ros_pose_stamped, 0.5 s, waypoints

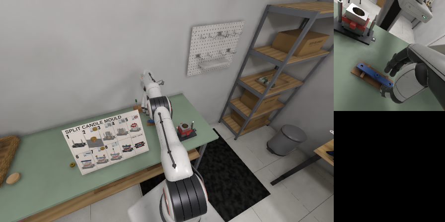R 648 -231 89, 6 -3 -100, -88 47 -7, 40, tips 21 36 176, 33 97 178, 9 97 178, -14 57 94, -30 55 85. Base. Head -36 45. Camera -5 114 844, 58 -42 -70, -59 -81 0
pose: {position: {x: 0.6483, y: -0.2313, z: 0.0894}, orientation: {x: -0.513, y: 0.858, z: -0.030, w: 0.016}}
gripper: {position: 0.0399}
thumb: {thumb_x: 0.0212, thumb_y: 0.0360, thumb_z: 0.1763}
index: {index_x: 0.0333, index_y: 0.0973, index_z: 0.1779}
middle: {middle_x: 0.0091, middle_y: 0.0972, middle_z: 0.1779}
ring: {ring_x: -0.0138, ring_y: 0.0571, ring_z: 0.0939}
little: {little_x: -0.0300, little_y: 0.0554, little_z: 0.0846}
base: {forward: 0.0000, left: 0.0000, turn_left: 0.000}
head: {pan: -0.630, tilt: 0.786}

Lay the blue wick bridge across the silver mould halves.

pose: {position: {x: 0.6272, y: -0.2355, z: 0.0404}, orientation: {x: -0.502, y: 0.864, z: -0.030, w: 0.019}}
gripper: {position: 0.0400}
thumb: {thumb_x: 0.0215, thumb_y: 0.0359, thumb_z: 0.1762}
index: {index_x: 0.0333, index_y: 0.0977, index_z: 0.1782}
middle: {middle_x: 0.0091, middle_y: 0.0967, middle_z: 0.1778}
ring: {ring_x: -0.0138, ring_y: 0.0571, ring_z: 0.0940}
little: {little_x: -0.0295, little_y: 0.0555, little_z: 0.0843}
base: {forward: 0.0001, left: 0.0001, turn_left: 0.000}
